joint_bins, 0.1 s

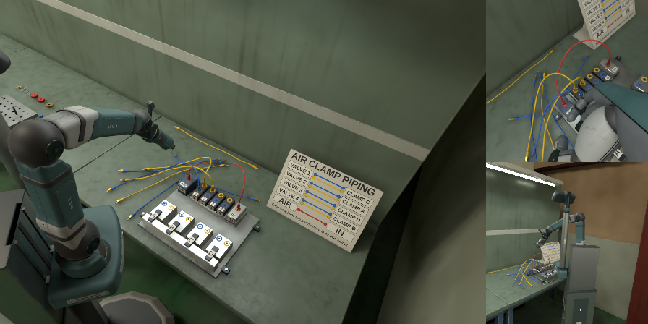R joints -52 -3 125 29 94, 325 387 351, -21 71 -68, 77 -31 -56, 14, tips 17 26 106, 17 68 108, 6 43 74. Torso joints 700. Base. Camera 300 -563 1156, 27 66 -70, 95 -30 9

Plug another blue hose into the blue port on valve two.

122 136 121 142 134 41 128 128 128 128 128 128 128 128 129 128 128 128 128
